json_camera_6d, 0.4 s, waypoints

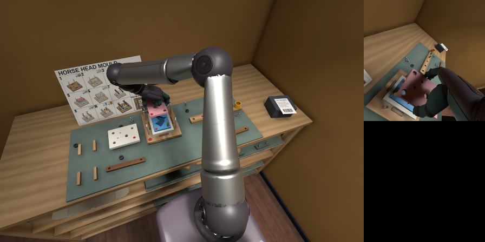R -125 -76 783, -1 63 78, 94 -26 22, 79, tips 15 2 124, 24 96 125, 6 96 125, -10 43 56, -22 42 51. Base. Camera 751, 0 -62 -78
{"arm": {"position": [-0.125, -0.076, 0.783], "rotation": [-0.341, -0.735, 0.586, 0.940, -0.262, 0.218], "gripper": 0.079, "thumb": [0.015, 0.002, 0.124], "index": [0.024, 0.096, 0.125], "middle": [0.006, 0.096, 0.125], "ring": [-0.010, 0.043, 0.056], "little": [-0.022, 0.042, 0.051]}, "base": [0.000, 0.000, 0.000]}

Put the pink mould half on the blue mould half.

{"arm": {"position": [-0.115, -0.056, 0.814], "rotation": [-0.299, -0.740, 0.602, 0.954, -0.229, 0.193], "gripper": 0.064, "thumb": [0.016, 0.025, 0.123], "index": [0.023, 0.084, 0.126], "middle": [0.006, 0.085, 0.125], "ring": [-0.010, 0.043, 0.056], "little": [-0.022, 0.042, 0.051]}, "base": [0.000, 0.000, 0.000]}
